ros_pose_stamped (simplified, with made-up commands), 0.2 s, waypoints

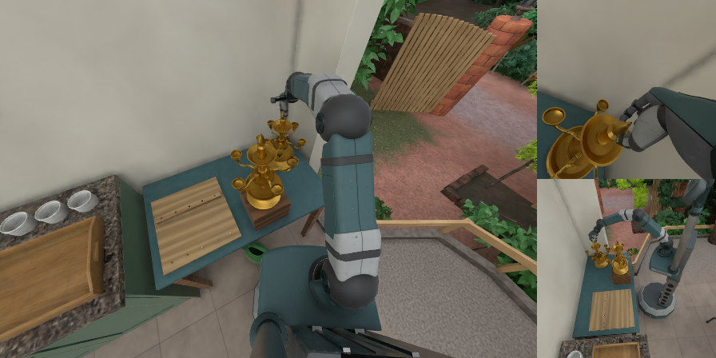R 754 143 353, 0 1 -100, 99 17 0, 10, tips 9 29 124, 20 64 125, 7 45 70. Base. Head 3 56. Camera 11 177 895, 56 3 -83, 5 -100 0
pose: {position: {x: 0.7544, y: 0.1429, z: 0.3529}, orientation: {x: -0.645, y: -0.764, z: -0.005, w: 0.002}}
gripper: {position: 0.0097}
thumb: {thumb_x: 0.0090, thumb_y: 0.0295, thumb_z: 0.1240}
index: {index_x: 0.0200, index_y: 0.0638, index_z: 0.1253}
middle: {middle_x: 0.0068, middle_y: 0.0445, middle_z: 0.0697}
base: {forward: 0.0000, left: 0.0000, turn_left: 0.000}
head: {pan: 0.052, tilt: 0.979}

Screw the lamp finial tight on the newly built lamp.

pose: {position: {x: 0.7541, y: 0.1424, z: 0.3541}, orientation: {x: -0.645, y: -0.764, z: -0.005, w: 0.004}}
gripper: {position: 0.0000}
thumb: {thumb_x: 0.0190, thumb_y: 0.0405, thumb_z: 0.1210}
index: {index_x: 0.0171, index_y: 0.0530, index_z: 0.1223}
middle: {middle_x: 0.0068, middle_y: 0.0445, middle_z: 0.0690}
base: {forward: -0.0002, left: 0.0000, turn_left: 0.000}
